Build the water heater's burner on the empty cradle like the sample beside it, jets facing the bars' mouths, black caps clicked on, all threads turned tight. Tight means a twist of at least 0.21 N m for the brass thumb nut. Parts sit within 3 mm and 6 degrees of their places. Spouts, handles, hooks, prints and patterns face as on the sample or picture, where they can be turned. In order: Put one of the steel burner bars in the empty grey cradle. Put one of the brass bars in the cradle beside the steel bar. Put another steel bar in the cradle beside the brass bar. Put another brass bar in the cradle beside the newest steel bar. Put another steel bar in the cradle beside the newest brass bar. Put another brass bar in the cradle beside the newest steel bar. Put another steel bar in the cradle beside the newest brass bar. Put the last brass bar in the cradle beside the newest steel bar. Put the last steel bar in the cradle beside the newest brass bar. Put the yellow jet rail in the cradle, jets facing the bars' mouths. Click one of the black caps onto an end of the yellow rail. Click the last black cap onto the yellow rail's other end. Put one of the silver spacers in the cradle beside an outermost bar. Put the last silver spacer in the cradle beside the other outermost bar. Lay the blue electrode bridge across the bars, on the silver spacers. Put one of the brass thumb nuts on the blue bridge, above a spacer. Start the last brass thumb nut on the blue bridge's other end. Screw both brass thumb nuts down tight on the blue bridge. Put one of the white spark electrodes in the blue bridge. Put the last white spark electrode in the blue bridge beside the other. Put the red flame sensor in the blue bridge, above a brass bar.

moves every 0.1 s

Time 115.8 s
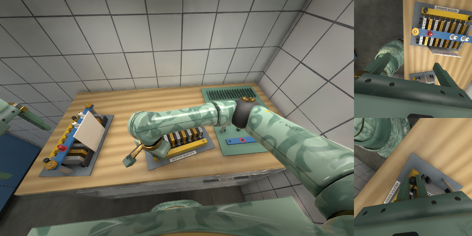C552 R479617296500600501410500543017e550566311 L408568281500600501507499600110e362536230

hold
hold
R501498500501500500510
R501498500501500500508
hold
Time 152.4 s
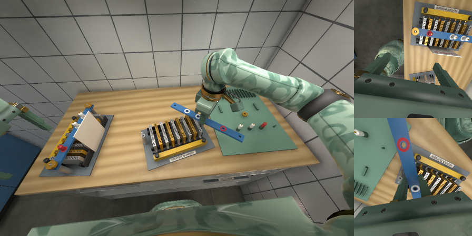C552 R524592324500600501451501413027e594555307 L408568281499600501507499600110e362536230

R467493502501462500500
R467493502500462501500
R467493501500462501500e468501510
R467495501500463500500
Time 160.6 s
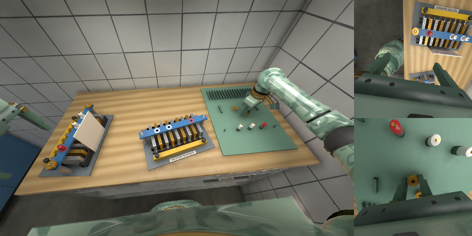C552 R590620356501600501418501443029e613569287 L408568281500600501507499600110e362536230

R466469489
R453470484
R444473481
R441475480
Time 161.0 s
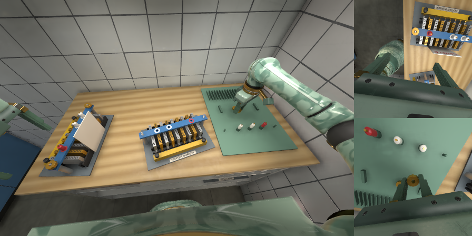C552 R571608350501600501418502443029e612565291 L408568281499600501507499600110e362536230

R440475481
R440475481
R439476480
R438481479e468490526
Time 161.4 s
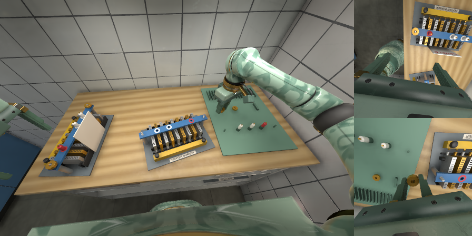C552 R545597342501600501418501443029e603559301 L408568281499600501507499600110e362536230

R437487479
R437490479
R437492479
R437493479
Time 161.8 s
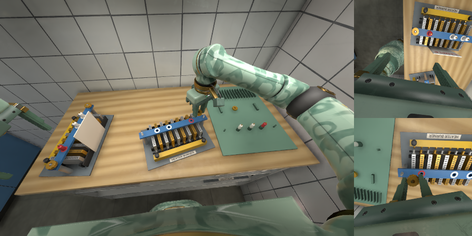C552 R518593332501600501418501443029e585555311 L408568281499600501507499600110e362536230

R437492479e447494515
R436492479
R436492479
R437493479
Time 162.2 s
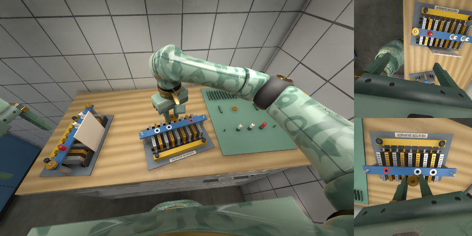C552 R491590323501600501418501443029e561551316 L408569281499600501507499600110e362536230

R439495479
R446504482e448505491
R455514485
R472519490
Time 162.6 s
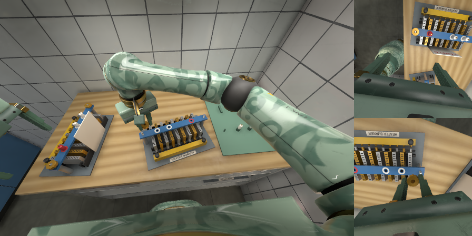C552 R467592315501600501418501443029e538551313 L408568281499600501507499600110e362536230

R487518496
R496511499
hold
R500500500
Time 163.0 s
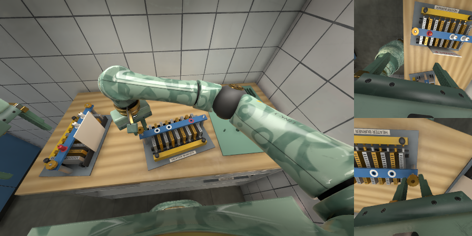C552 R464597314500600501418501443029e535555311 L408568281500600501507499600110e362536230

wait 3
R501500500
hold
hold
R501499499
hold
hold
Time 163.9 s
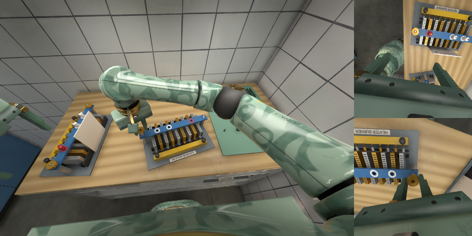C552 R464597314500600501418501443029e535555311 L408568281500600501507499600110e362536230

R500502500
R500505500
R500507499
R500507499
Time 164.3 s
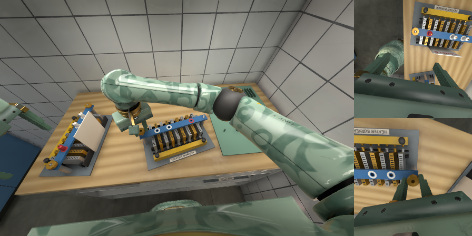C552 R464600314500600501418501443029e535557311 L408568281500600501507499600110e362536230

R500507500
R501507500
R501505500
hold
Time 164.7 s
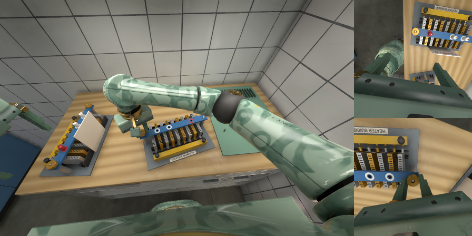C552 R464602314500600501418501443029e535559310 L408568281500600501507499600110e362536230

hold
hold
R500501500500500500510
R500501500500500500508
hold
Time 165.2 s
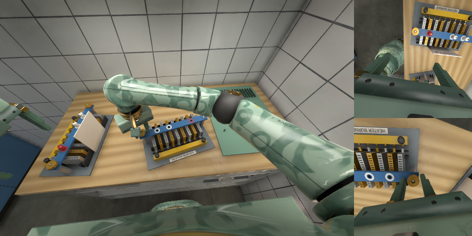C552 R464603314500600501418501443037e535559310 L408568281500600501507499600110e362536230

hold
R500494499
R501486499
R506477502
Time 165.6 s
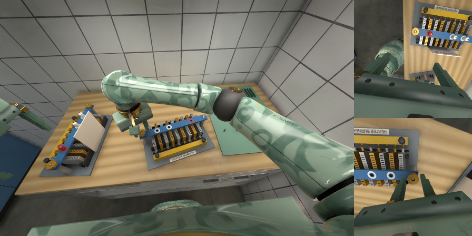C552 R464599314500600501418500443037e535557311 L408568281500600501507499600110e362536230

R516469507
R530472513500500500505
R544486520
R554498524e550505507
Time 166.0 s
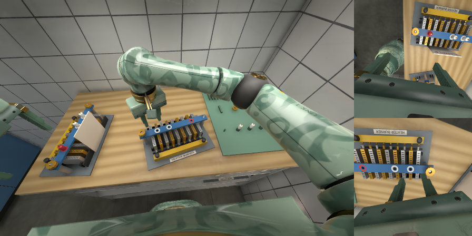C552 R476590320500600501418500443042e547550316 L408568281500600501507499600110e362536230

R559504526e554510502
R560506526e554510498
R560507526e552509494
R560507527e549510490
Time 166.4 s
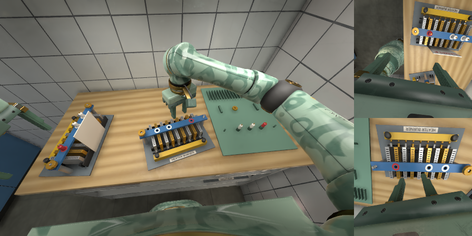C552 R504592333499600501418500443042e570554315 L408568281500600501507499600110e362536230

R560507527
R560507526
R560507526
R559508526
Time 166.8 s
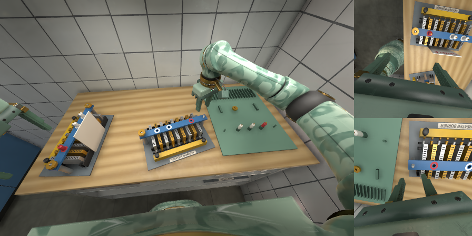C552 R530595345500600501418500443042e589558309 L408568281500600501507499600110e362536230

R558512525
R557516525e522515482
R556519525
R556521525
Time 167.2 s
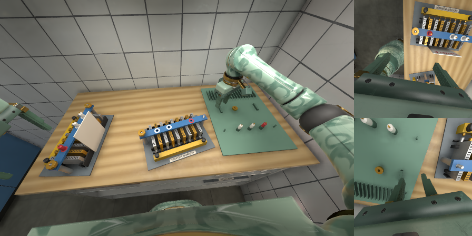C552 R552601355500600500418500443042e599563302 L408568281500600501507499600110e362536230

R556521525
R553522523
R547523521
R536523516
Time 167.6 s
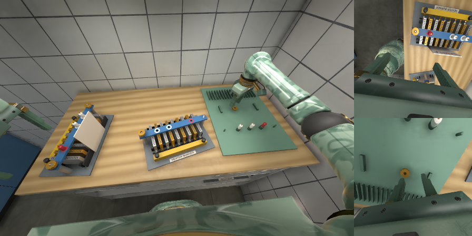C552 R577612366500600500417500444042e602567298 L408568281500600501507499600110e362536230

R520520509
R508514504
hold
hold
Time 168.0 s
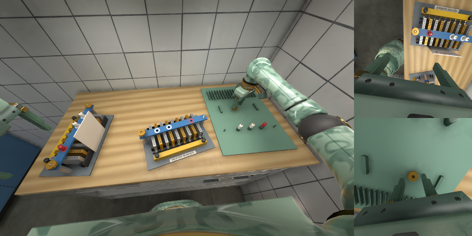C552 R581617367500600500418500443042e601569298 L408568281500600501507499600110e362536230

hold
R500500500
R500503501 L502501501500497500460
R500509501 L506503504500492500460
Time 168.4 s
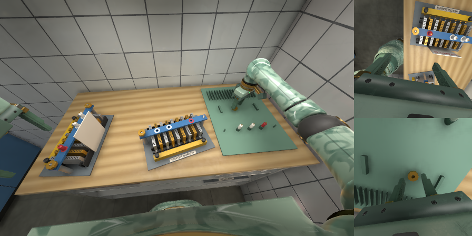C552 R581618368500600500417501444042e600569298 L409569281499600501503499600090e362537231

R499513500 L513506510500483500460
R499513500 L522510515499473500467e506509536
R500510500 L528512519499466500500e508506541
R501506500 L531513521500462501500e511504543
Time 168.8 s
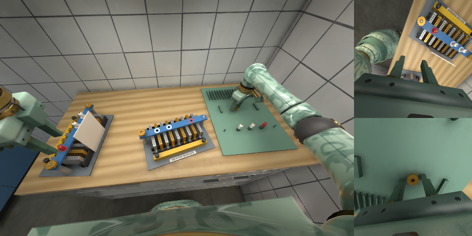C552 R581623368500600500418500443042e599571297 L419573288499600499462500592042e364540245

R500502500501500500460 L532514521500460500500e515507543
R500500499501500500460 L533514521501459500500
R499494499500500500469 L534515520501459500500
R498486499 L534515519501459499500
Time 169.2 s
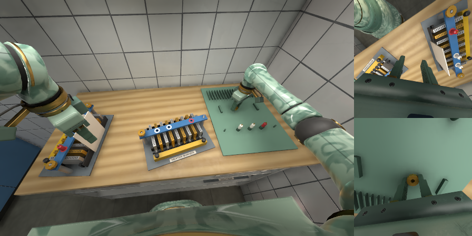C552 R580622368500600501418501443028e600571297 L433580298498600499415499553042e371542263

R490476494500497500500 L535515518501459499500
R475467485500491500500 L535514517501459499500e524504532
R462463477500483500500 L536514517501459499500
R454462472499473500500 L536515516501459499500
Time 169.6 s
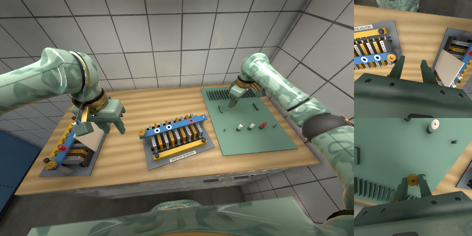C552 R569608361501600502430502429027e602568297 L448587306498600499400498495042e382543278

R450464470498467500500 L535516515501460499500
R449464470499465500500 L534517514501462499500e527505523
R449464470499465501500 L528516511501469499500
R450466470499465501500 L519514507501479499500
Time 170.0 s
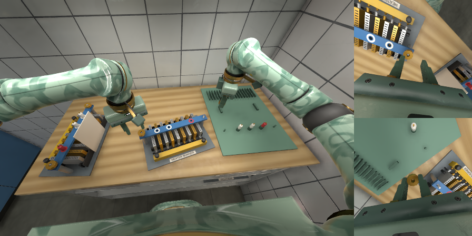C552 R547593348500600502474502403027e600562301 L461594312498600499415498447042e393543289

R452479471499468500500 L511509504501488498500
R456500474499474500500
R467515480499483500500 L501501500
R481520488500492500500 L500500500500500500500
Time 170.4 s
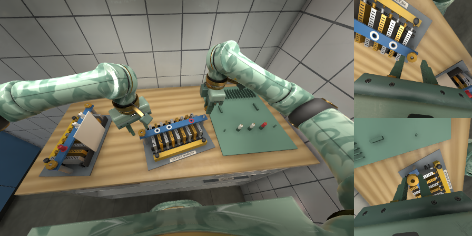C552 R531594338501600501507501400027e592562306 L463596312500600499419499441042e395545290

R492515495e492518496
R497507498e496510497
hold
hold
hold
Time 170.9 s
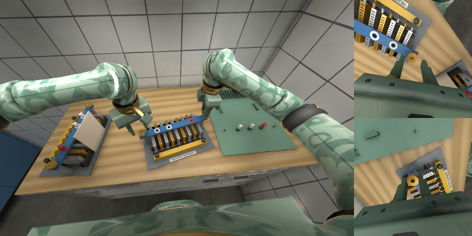C552 R529597337500600501507501400027e590566305 L463596313500600499419499441042e395545290

R500501499 L501506500
R499504499499500501500 L502513500501500499500
R499506499 L502515500
R499507500 L501513499
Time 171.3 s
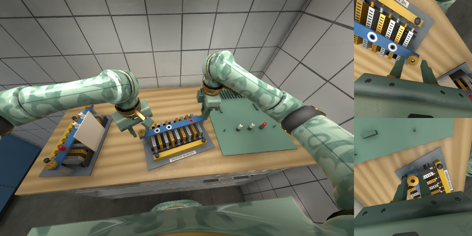C552 R529599337499600500507500400027e590568304 L464601313500600500419500441042e395548289

R500508500 L500508499
R500508499 L500503500
R500505499 L500501500
L500500499
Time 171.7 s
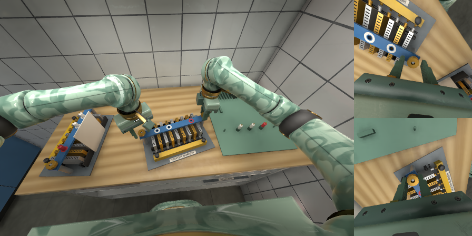C552 R529602337500600501507501400027e589570303 L464603313500600500419500441042e395550289

hold
hold
L500500500500500500460
L500500500500500500460
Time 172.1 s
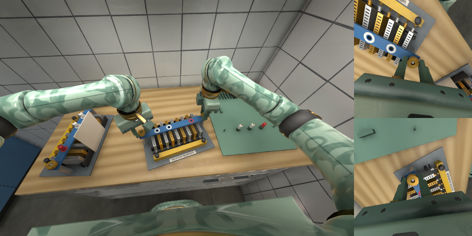C552 R529602337500600501507501400027e589570303 L464603313500600500419500441029e395550289

L500500499500500500471
hold
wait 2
R500500500500524500500 L500499499500524500500e501509499
R500500500500548500500 L500499499500547500500
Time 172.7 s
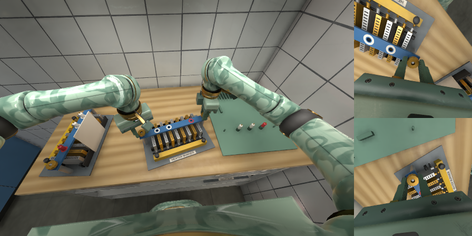C552 R529602337499600501493500400027e590569304 L463603313500600500412500453029e395551289

R500500499500557500500e506487503 L500499499500555500500
R500500499500558500500 L500499500500556500500
R500500499499558500500 L500499500500557500500e504517497
R500500498499557500500 L500499500501556500500
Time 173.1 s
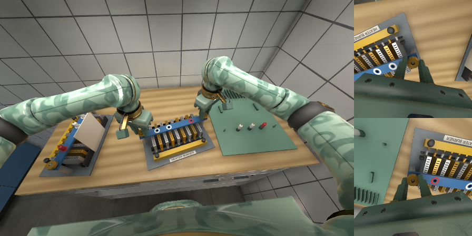C552 R529602338499600501420500441027e593563305 L463603313500600499406501534029e396558288

R500500498499558500500 L501499500501556500500
R499500498499558500500 L501499500501556500500e505516497
R499500498499558500500 L501499500501557500500
R499500497499558500500e502490502 L501499499501557500500e507518496
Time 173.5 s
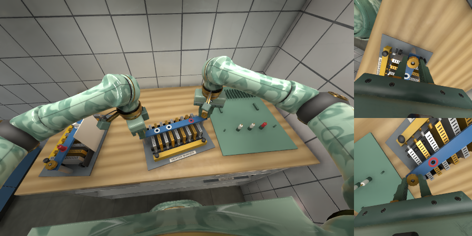C552 R529602338500600501403500523027e595556307 L463603313500600499463501593029e398564286

R498500497499558500500 L501499499501556500500
R498500498499557500500 L501499499501556499500
R498500498499557501500 L501499499500556499500e502503499
R497500498499558501500 L501499499500556500500
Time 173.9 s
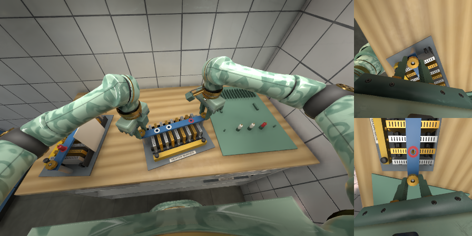C552 R530602338500600501446499584027e596551308 L463603313500600500536500593029e400569285

R497500498499558501500 L501499499501557500500e500500500
R497500499499558501500 L501499499500557499500e499498500
R497500499499558501500 L501499499500556499500e499498501
R497500499500557501500 L501499499500556499500e499499501
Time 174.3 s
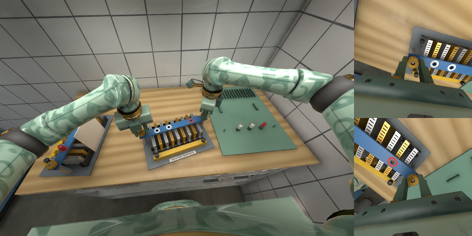C552 R530602337500600501530499595027e596546309 L463603313500600500594500534029e400569285

R497500500500557501500 L501499499500556500500
R497500500500558501500 L501499499500556500500e501501499
R498500500500558501500 L500499499500556499500e499497500
R498500501500558501500 L500499499500556500500e498498500
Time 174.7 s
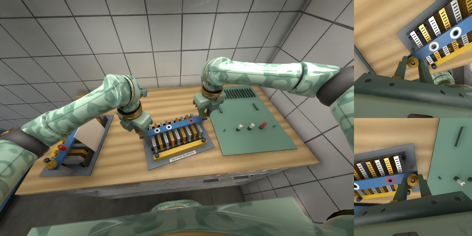C552 R529602337500600501596500528027e596540309 L463603313500600500583500444029e400569285

R498500501500558500500 L500499499500556500500e499499501
R499500501500558500500 L500498499500556500500e500501500
R499500501500558500500 L500498499500557500500
R500500501500555500500 L500498499500554500500
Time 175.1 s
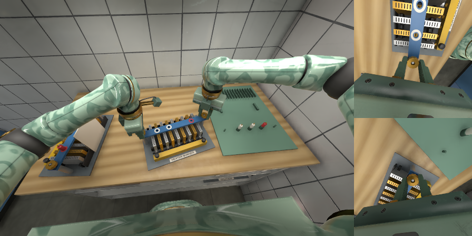C552 R529602337500600501583500445027e595535310 L464603313500600500512500401029e401570285

R500500501500543500500 L500498499500541500500
R500500500500529500500 L500498499500528500500
R500500500500522500500 L500498499501522500500
R501500500500521500500 L500498500501521500500
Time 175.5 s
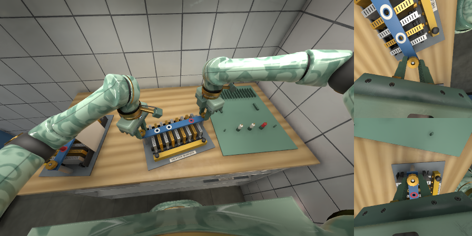C552 R529602337499600501545501411027e595531310 L464603313500600500463500407029e403574284

R500500499500521500500e494480501 L500498500500521500500
R501500499500515500500e490468501 L500498500500515500500
R501500500500507500500
L500498500500501500500
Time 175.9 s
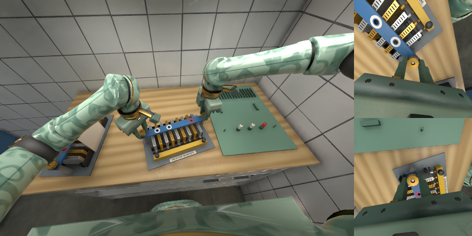C552 R529602337499600501524501403027e592523310 L464603313500600500444500417029e404575283

hold
R501500499500499499510 L500498500500500500510
L500498500500500500508
L500499499
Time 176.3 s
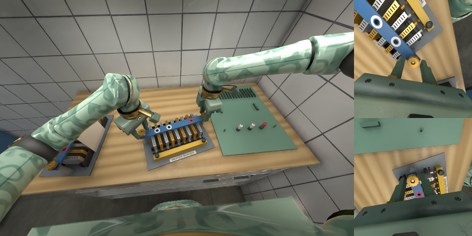C552 R529602337500600501524501403037e592523310 L464603313500600500444500417037e404575283

hold
L500500499
R500499500500488500500 L500500499500485500500
R500499500500469500500 L500500499500462500500e495492502
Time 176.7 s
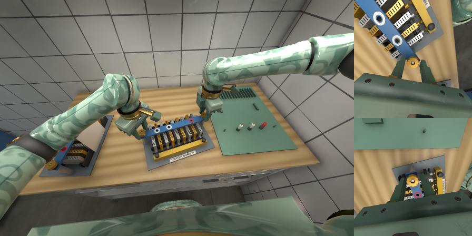C552 R529602337500600501531501405037e592523310 L464603313500600500451500413037e403574284

R500500500500456500500 L500499500500448500500
R500500500500453501500 L500499500500444500500
R500499499500453501500 L500500500500443500500e493486504
R500499499500453500500 L500500499500443499500
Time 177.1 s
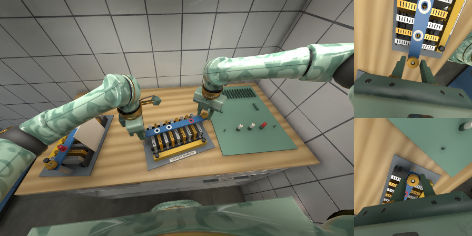C552 R529602337499600501589501454037e594528310 L464603313500600500541500409037e400568285

R500500500500453500500 L500499499500444499500
R500500500500453500500 L500499499499444500500
R500499499501453500500 L500500500499443500500e496486503
R500499499501453500500 L500500500500443500500
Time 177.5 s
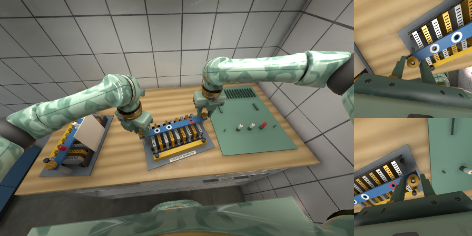C552 R529602337500600501597500523037e595533310 L464603313500600499596500471037e397561287

R500500499500453500500 L500499499500444500500
R500500500500453500500 L500499499500444500500
R500499500500453500500 L500500499500444500500e497488502
R500499500500453500500 L500500500500443500500
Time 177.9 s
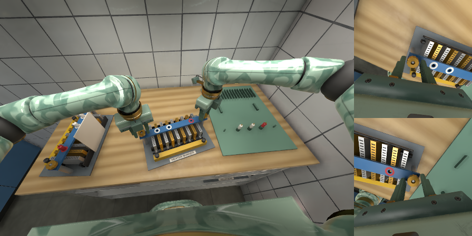C552 R529602337500600500558500581037e595537310 L464603313500600500585500553037e396555288

R500499499500453501500 L500499500500443500500
R500500499500453501500 L500499499500444499500
R500500500501453500500 L500499499499444499500
R499499500501453500500 L499500499499443500500e499489502
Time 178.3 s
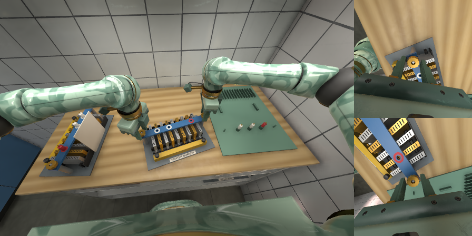C552 R529602337500600501491499600037e596542309 L464603313501600500515500599037e395548289

R500499499500453500500 L500500500499443500500
R500500499500453500500 L501500500500444500500
R500500500501453500500 L500499499500444500500
R500500500501453500463 L500499499500443500463
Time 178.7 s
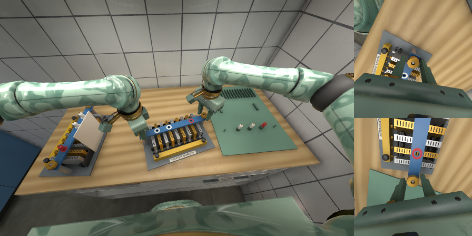C552 R529602337500600501428499570037e596546309 L464603313500600500436500576036e395542290

R500499499500465500500 L500499499500458500500
R500499500500484500500 L500500499499481499500
hold
L500500499500500500500
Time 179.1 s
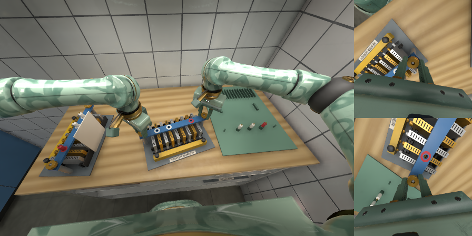C552 R529602337500600500414500551028e596547308 L463603313501600500417501556028e395539290

R499499500500514500500 L500500499500515500500
R499499500500534500500 L500500499500538500500e500512499
R500499500500546500500 L501500500500553500500
R500500500500550500500 L501500500500557500500
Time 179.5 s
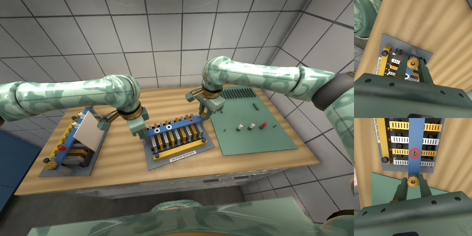C552 R529602337500600500442500581028e596545309 L463603313500600499452501588027e395543290

R500500500500550500500 L501500499501557500500
R500500500500550500500 L501499499501557500500e500516497
R500500499500550500500 L501499499500558500500
R500500499500549500500 L501499499501558500500
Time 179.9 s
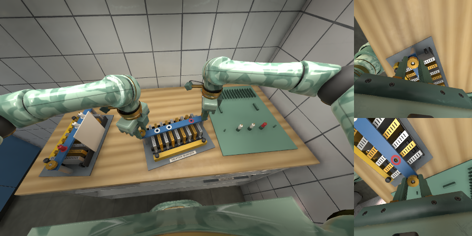C552 R529602337499600501523499597027e596540309 L463603313500600499544500590027e395549289

R500500499500549500500 L501499499501558500500
R500500499499549499500 L501499499500558500500
R500500499499549500500 L501499499500558500500e502518496
R500500498500550500500 L501499498501557499500
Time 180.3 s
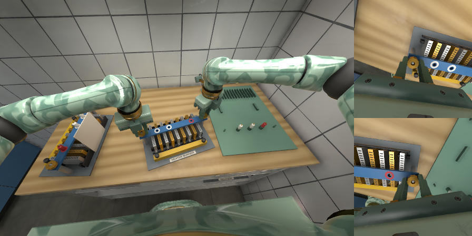C552 R529602337500600501582500557027e596536310 L463604313500600500597500525027e396556288

R500500498499550500500 L501499498501557499500
R500500498499549500500 L501499498500558500500
R500500498500549500500 L500499498500558500500
R499500498499549500500 L500499498500557499500e505519495
